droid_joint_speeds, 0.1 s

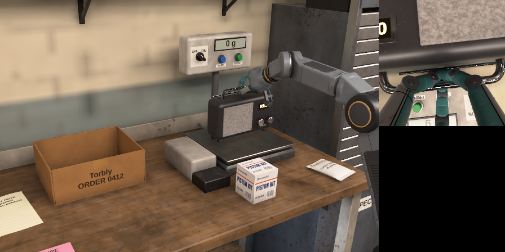R joints 0 20 66 -4 42 -72, 750 19 255, 85 7 -52, 25 83 51, 0, tips 0 -6 147, 6 2 145, -4 3 146. Torso joints 286. Camera -396 927 676, 80 -48 -37, -51 -86 1

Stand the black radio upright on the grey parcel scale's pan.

[0.01, -0.02, 0.16, 0.08, -0.16, 0.00, 0.79, 0.000, 0.000, 0.000, 0.000, 0.000, 0.000, 0.000, 0.000, 0.000, 0.000]
